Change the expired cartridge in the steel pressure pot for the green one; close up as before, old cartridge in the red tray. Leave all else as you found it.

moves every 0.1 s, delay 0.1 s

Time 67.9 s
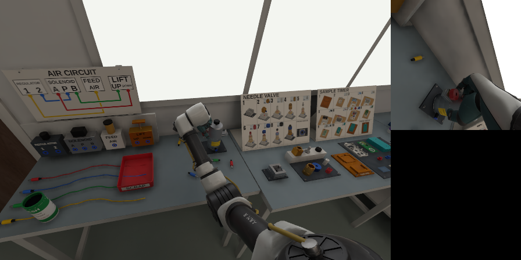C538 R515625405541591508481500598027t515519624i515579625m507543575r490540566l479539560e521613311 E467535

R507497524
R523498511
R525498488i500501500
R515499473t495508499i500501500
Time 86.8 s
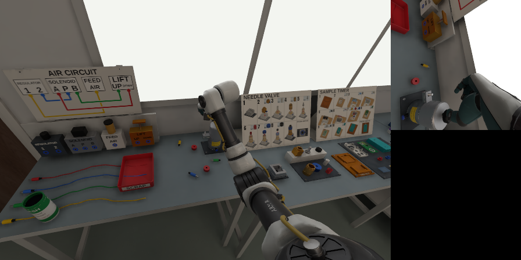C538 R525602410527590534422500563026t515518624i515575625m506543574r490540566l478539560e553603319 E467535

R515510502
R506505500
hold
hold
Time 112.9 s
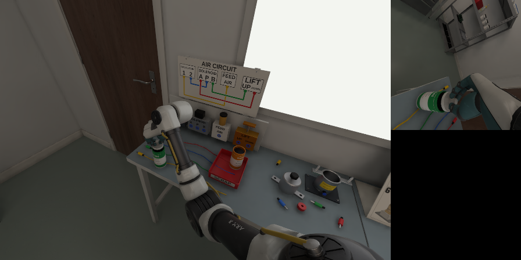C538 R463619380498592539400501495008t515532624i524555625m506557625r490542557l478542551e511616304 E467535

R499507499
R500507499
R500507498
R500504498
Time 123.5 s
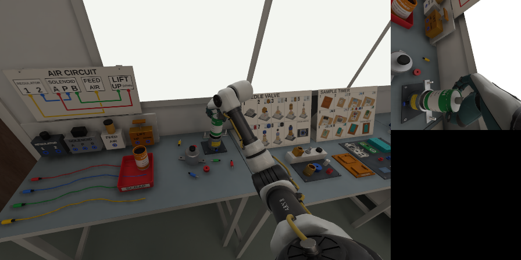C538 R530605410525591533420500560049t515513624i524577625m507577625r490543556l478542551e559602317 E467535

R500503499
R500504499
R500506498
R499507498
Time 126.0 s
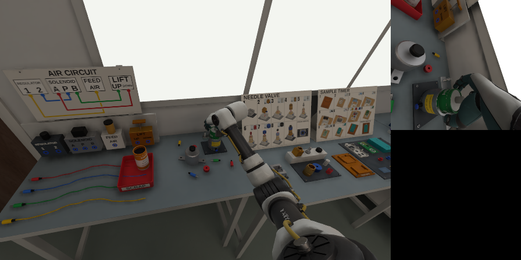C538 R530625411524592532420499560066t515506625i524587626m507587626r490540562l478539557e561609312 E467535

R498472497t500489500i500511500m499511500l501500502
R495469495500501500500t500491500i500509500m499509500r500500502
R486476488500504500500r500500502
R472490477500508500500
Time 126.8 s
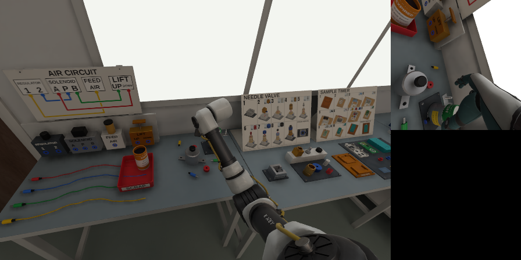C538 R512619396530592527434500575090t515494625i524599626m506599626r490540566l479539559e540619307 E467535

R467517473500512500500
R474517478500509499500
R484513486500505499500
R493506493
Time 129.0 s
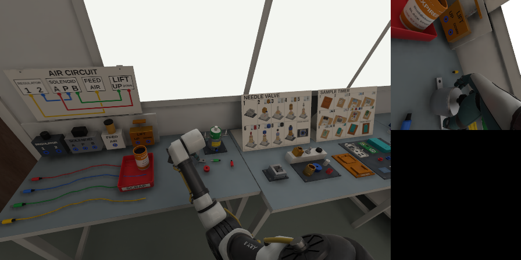C538 R501641387534591522445500583074t515501625i524592626m506590625r490540566l479539560e526628291 E467535

Rt500503500i500497500m500495500
Rt500504500i500497500m500495500
Ri500497500m500495500
Rt500504500i500497500m500495500
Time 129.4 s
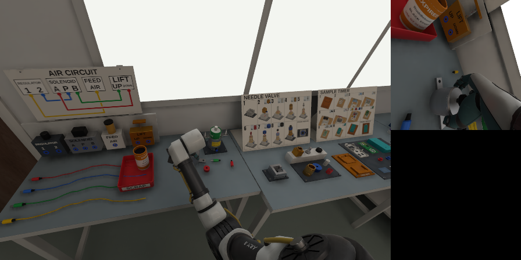C538 R501640387534591523445500583066t515505625i523587626m506585626r490540566l479539560e525628291 E467535

Rt500498500i500497500m500500499
Ri500497500
Ri500496500
hold
Ri500496500m500500501
Rt501510500m500496500r500500499l500500499
Rt501521499i499491499m500490499r500500497l500500497
R500496498t502531497i499487498m500486497l501500497
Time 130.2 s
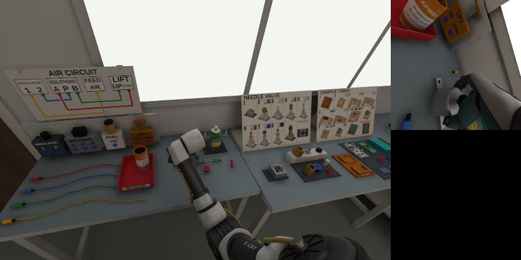C538 R501641387534591522445500583063t515505625i524583626m506584625r490540565l479539559e526628291 E467535

R499489499t501528497i499486498r500500497
R500479499500499500500t501530496i499483498m499485497r500500497l501501497
R502466500500497500500
R504457502500495500500r500500497
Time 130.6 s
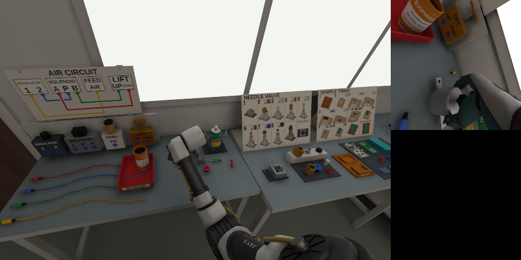C538 R501634387533592523443500582061t515507625i524583625m506583625r490540561l479540555e526627293 E467535

R509451506501494500500r500500497l500500498
R514449510500492500500
R519452514500491500500m500486497r500501497l500500498
R524456517500491500500
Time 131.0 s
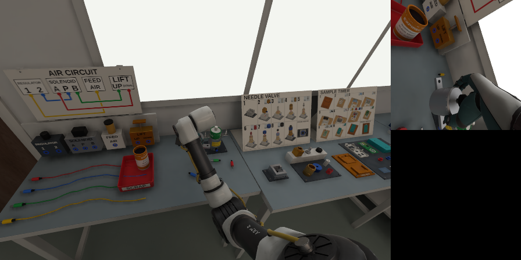C538 R507615392531591527435500576061t515507625i524583625m506583625r490540558l479540553e532619306 E467535

R529461521500491500500
R532465524500491500500r499501499l500501499
R535473526500491500500
R536481527500492500500
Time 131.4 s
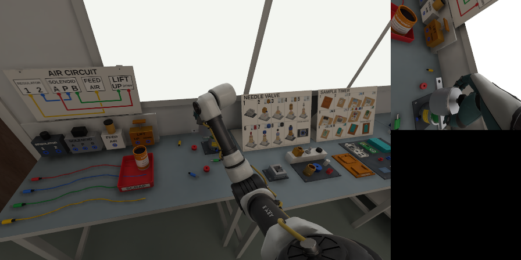C538 R520601402527591530425500566061t515507625i524583625m506583625r490541557l478541552e549607317 E467535

R532495525501493500500r500501499l500501499
R524508519501495500500
R513516509
R504516502
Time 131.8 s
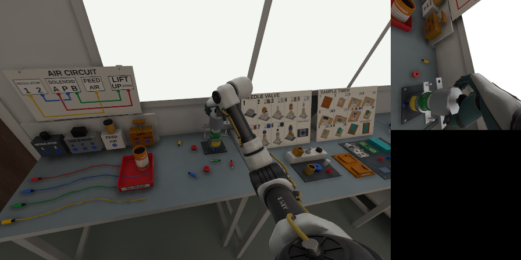C538 R530604410525591532420500561061t515507625i524583625m506583625r490542556l478542551e558601318 E467535

R500510498
R499502498
hold
hold
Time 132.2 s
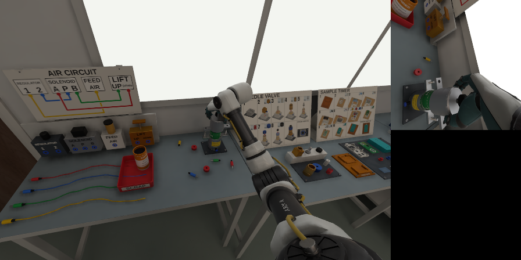C538 R530607411525591532421500561061t515507625i524583625m506583625r490542556l478542551e559602317 E467535

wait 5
R499499499499500501500
R498501499499501501500
R499503499
R499504499
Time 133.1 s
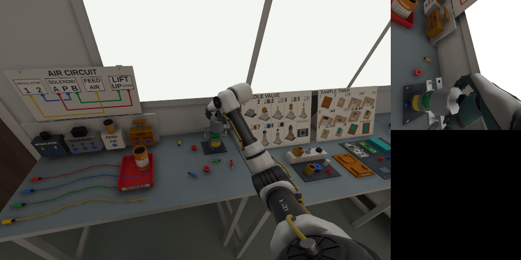C538 R530608411524592531421500561061t515507625i524583625m506583625r490542556l478542551e559603317 E467535

R500505498
R499505498
R500505498
R500504498
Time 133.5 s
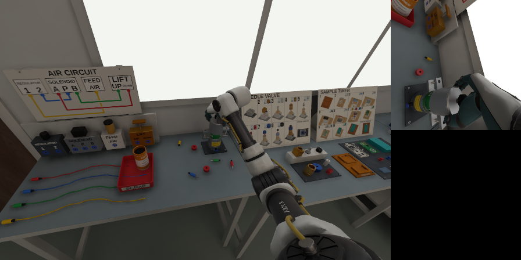C538 R530612411524592531421500561061t515507625i524583625m506583625r490542556l478542551e559604316 E467535

R500502498
hold
hold
hold
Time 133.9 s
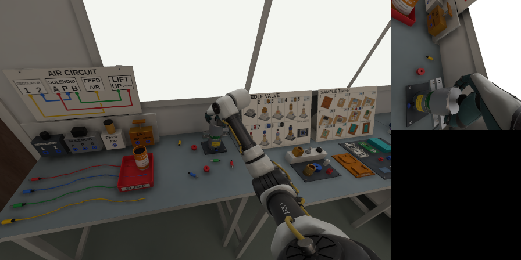C538 R530613411524592531421500561061t515507625i524583625m506583625r490542556l478542551e560604315 E467535

R499503499
R499509499
R499511498
R500507498
R500503498
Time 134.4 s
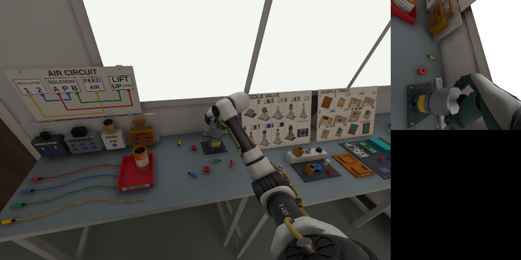C538 R530618411524592531421500561061t515507625i524583625m506583625r490542556l478542551e560606314 E467535

Rt500523498i498487499m501489499r500501500
R499498498t500508500i499496500m500496500
Rt500499500i500501500m500501500r500499500
Rt500497500i500503500m499503500r500499500
Rt500496500i500505500m500505500
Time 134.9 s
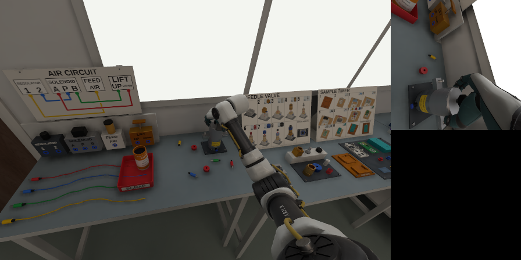C538 R530618411524592531421500561066t515504625i524585625m506585625r490542556l478542551e560606314 E467535

Rt500493500i500510500m500510500r500499504l500498504
Rt500495500i500508500m501507500l500499503
R500498499t500499500i500504500r500499507l501498506
R500496499t500495500i500507500m500507500l501500503
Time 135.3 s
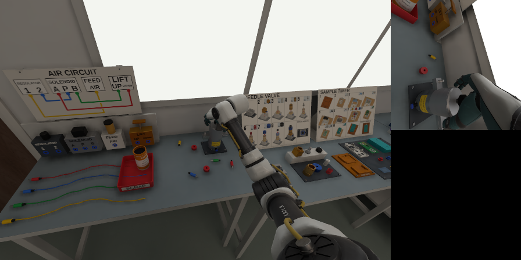C538 R530619411524592531421500561080t515498625i524594625m506593625r490541561l478540555e560606314 E467535

R500489499t500491499i500510499m500511500r500500504l500500503
R499480498m500510500r500500502l500500502
R499473498r500500502
R500471498i500502500
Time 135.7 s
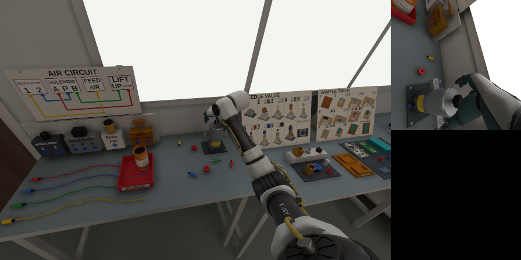C538 R530612411524592531421500561096t515490624i524603625m506604625r490540565l478540558e559604316 E467535

R500473499l500500501
R500476499r500500501
R500485499
Rl501499501
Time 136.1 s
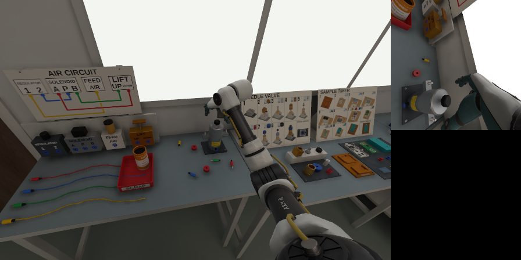C538 R530603411524592531421500561096t515489623i524604625m506604625r490540566l478540559e558601319 E467535

R500498498
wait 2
Ri499500500m500499500
Ri497500500m499485499
Rt500499500i494501500m498457486
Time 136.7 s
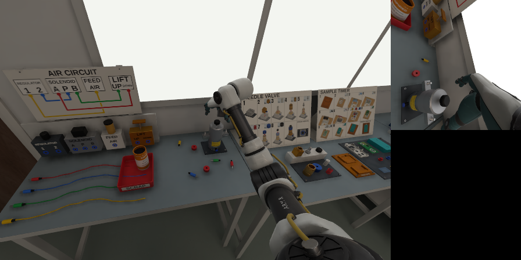C538 R530603411524592531421500561096t515489623i523604625m506601625r490540566l479539560e558601319 E467535

Ri493501499m499445462
Ri494501499m501459455
Rt501499500m501482468
hold
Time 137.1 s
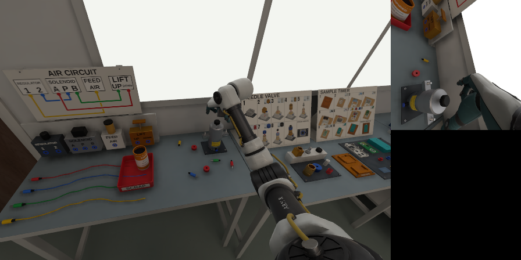C538 R530604411524592531421500561071t515488623i515603625m506545581r490540566l479539560e558601319 E467535

Rm500498493
hold
R494498497500501500500t500511501i500488501
R484499495500502500500
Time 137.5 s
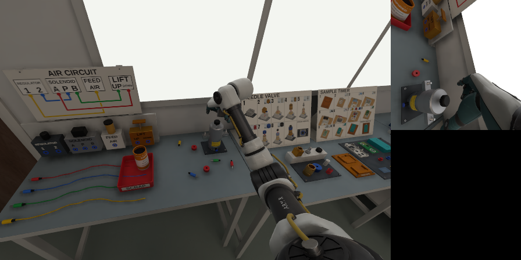C538 R529604411525592531421500562067t515490624i515601625m506543575r490540566l479539560e557601319 E467535

R473505494500504500500t500515501i500488500
R464516492501506500500t500512500i500490499
R462528491501508499500t500513500i500489500
R464535491501509499500t500513500i500487500
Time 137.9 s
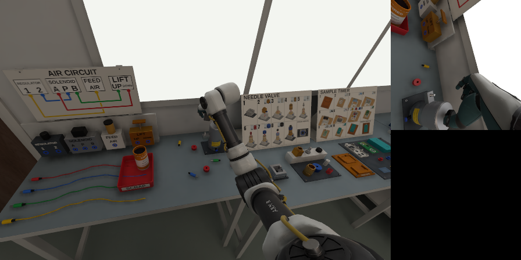C538 R516610408527592529427500568041t515507624i515584625m506543575r490540566l479539560e543608316 E467535

R469539493501509499500t500511500i500495500
R474542494501509499500t500503500i500495500
R480543495501509499500t500502500
R486543496501508499500t500498500i500499500
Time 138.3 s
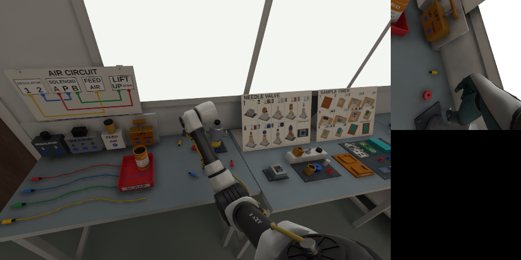C538 R506628406532591526436500577029t515516624i515577625m506543575r490540566l479539560e529617308 E467535

R491537497501506499500t500507499i500493499m500500499r500500499l500500499
R496529498t500502500i500499500m500501500r499500500l500501500
R498518498501502500500t500509499i501491499m500500499r500500499l500501499
Rt500499500i500502500m500500501r500500501l500500501
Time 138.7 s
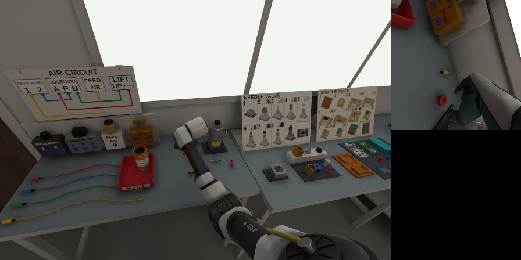C538 R503642406534591525441500581023t515520624i516573625m506543574r490540566l479539559e526620304 E467535

hold
hold
hold
Rr500500499l500500499
R500498499
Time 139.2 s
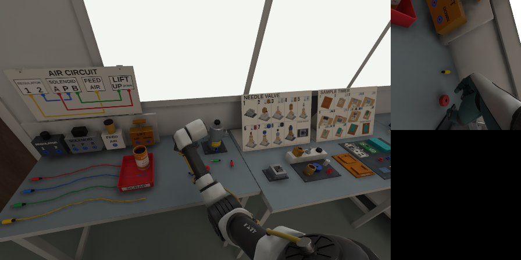C538 R503642406534591525442500581025t515519624i515575625m506543575r490540566l478539559e526621303 E467535

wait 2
R500508499t500502500i500499500
R500518499t500508499i500493499m500500498r500500499l501500499
R500520499t500502500i500498500m500500499r500500501l501500500
R499513499500500500500t500509499i500491499m500500498r500500499l500500499
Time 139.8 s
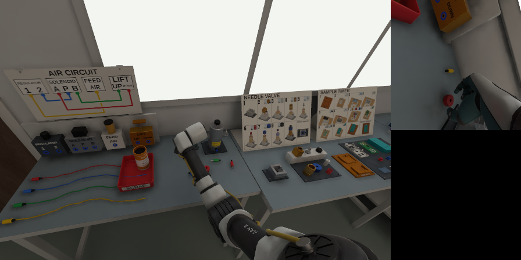C538 R504648406534591525442500581019t515523624i516571624m506543573r490540565l479539559e526621302 E467535

Rt500501500i500499500m500501501r500500501l500500501
R500501498t501509499i501492499m500501499r500500498l500501499
Rt500496501i500504501m500501502r500500501l500500501
Rt499501501i499499501m500500501
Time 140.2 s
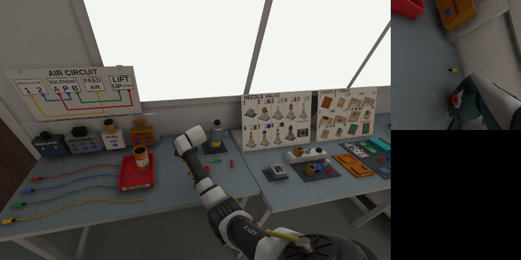C538 R503650406534591525442500581015t515526624i516569625m506544573r490540565l479539559e526622302 E467535

Rt500501500r500500501
Rt501511498i501489498m500500498r500500498l500500498
Rt502519494i503481494m500500497r500500497l501500497
Rt502519494i503481494m500500497r500500497
Rm500500497r500500497l501501497
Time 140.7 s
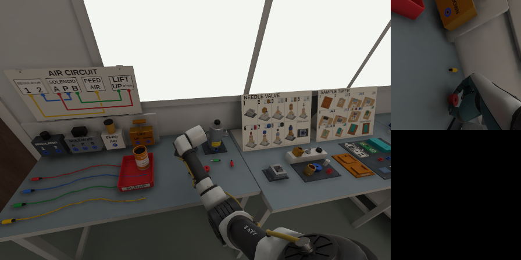C538 R503650406534591525442500581011t515529624i516566625m506544572r490540564l479539557e526622302 E467535

R499492499m500500497r500500497
R500483499m500500497r500500497l501501498
R501470499m500500497r500500497l500500498
R502459499500499500500
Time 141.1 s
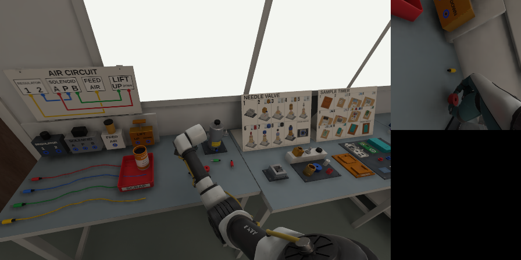C538 R504646406534591525442500581010t516529623i516566625m506544568r490540561l479540555e526621303 E467535

R505449500500498500500m500500497r500501497l500500498
R510446501500497500500
R517448502m500500497l500501498
R525455504500498500500
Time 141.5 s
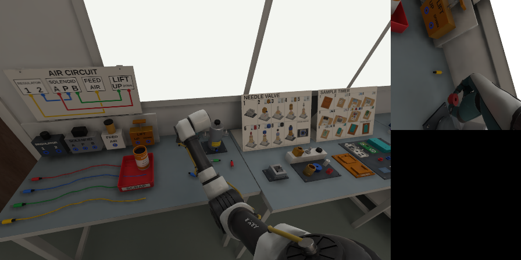C538 R507626406533591526439500579010t516529623i516566625m506544565r490541558l479540552e530616310 E467535

R527471504m500501498r499501499
R520494502500499500500
R512506500
Rr500501499l500501499
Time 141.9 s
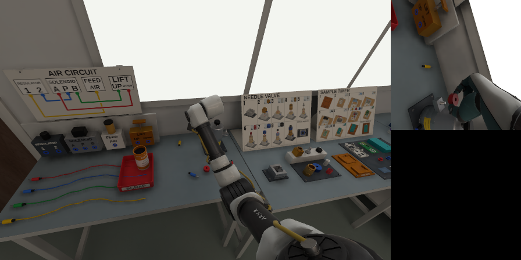C538 R516618408533591526438500578011t516529623i516566625m506545563r490542557l478541551e538613313 E467535

R500500499
R499498499
hold
hold
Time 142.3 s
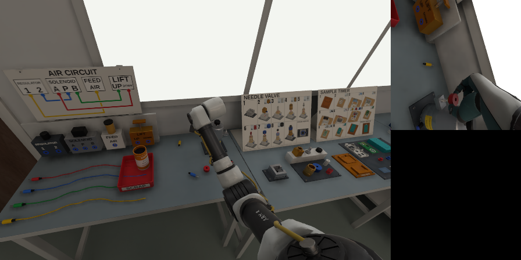C538 R517619408533591526438500578011t516529623i516566625m506545563r490542556l478542550e538613312 E467535

hold
hold
R501498498502500501500
R503498498503500501500
R503499498503500501500
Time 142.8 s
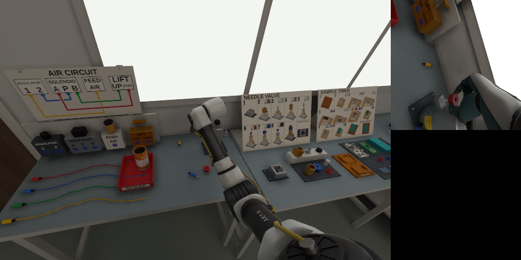C538 R517619408532590528438498578011t516529623i516566625m506545563r490542556l478542550e540614312 E467535

R501500499
R499502499
R499504499
R499506498
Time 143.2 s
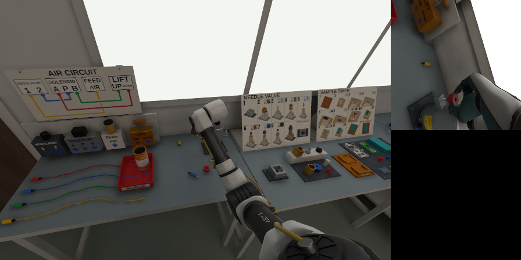C538 R517621408532590530438496578011t516529623i516566625m506545563r490542556l478542550e541615311 E467535

R499506498
R500506498
R500506499
R500503499
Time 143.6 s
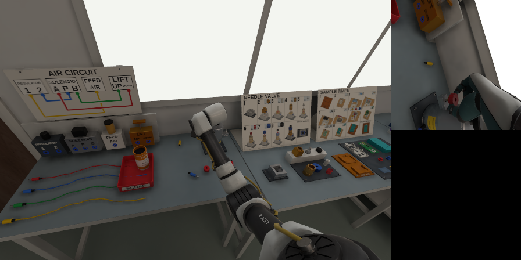C538 R517624408532590530438496578011t516529623i516566625m506545563r490542556l478542550e541616310 E467535

R500500499
hold
hold
R500498500500506500500
R499498500500513500500
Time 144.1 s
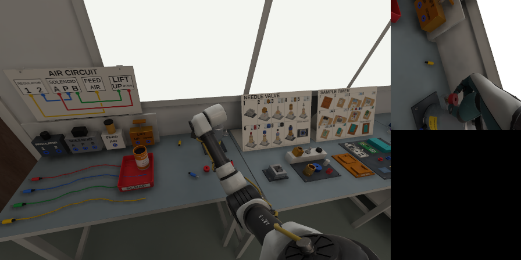C538 R517624408532590528440496580011t516529623i516566625m506545563r490542556l478542550e540616310 E467535

R499498500500517500500
R499498500501518500500t503518495i501483495r500501500
R499498500501517500500
R499498500500517499500
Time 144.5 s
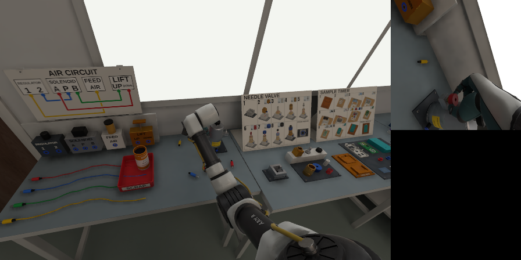C538 R517624408538590520461496592011t516529624i515566625m506545563r490543556l478542550e532616310 E467535

R499498500500517499500
R499498500501516500500t502514496i502487496
R500498500501510500500t501505499i501496499
R500498499t500499500i500501500
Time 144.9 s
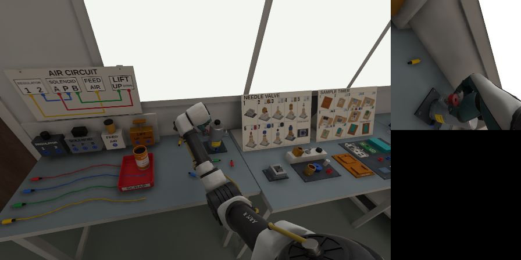C538 R517624408542590512481496598012t516528624i516566625m506545563r490543556l478542550e525614311 E467535

R500498499500501500500t500497500i499503500
Rt500495500i499505500
Rt500491500i500509500m500499505r500498503l500498503
Ri500506500m500498507r500497504l500499503
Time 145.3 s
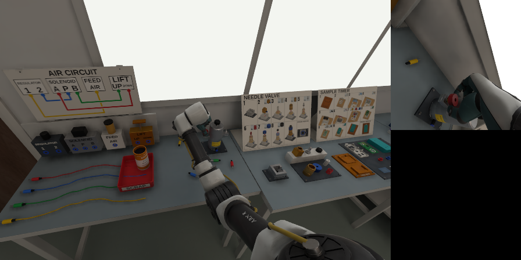C538 R517624408542590511482497598020t516523624i515572625m506544563r490543556l478541551e524614311 E467535

Rm500499509r500499505l501498506
R500498500m500500506r500499503l501499503
R504498508498500500500t499500500m500501504l500500502
R504497516496500500500r500500502l501499503
